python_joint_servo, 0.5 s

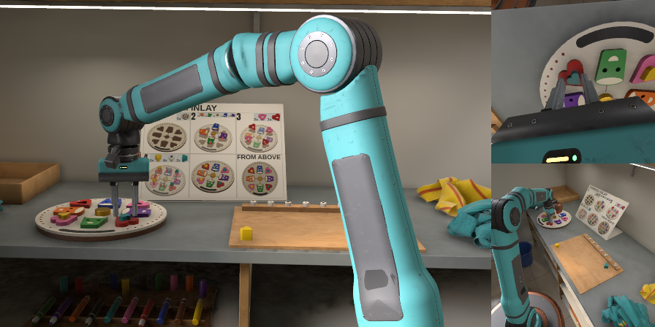R joints -75 12 97 0 71 43, 239 681 50, 0 0 -100, -53 85 0, 31. Camera -779 -64 404, 90 39 -19, 40 -92 2
arm.servo_j([-1.315, 0.208, 1.694, -0.001, 1.236, 0.757])
arm.gripper.move(0.031)

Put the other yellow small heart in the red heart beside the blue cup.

arm.servo_j([-1.264, 0.087, 1.815, 0.001, 1.237, 0.662])
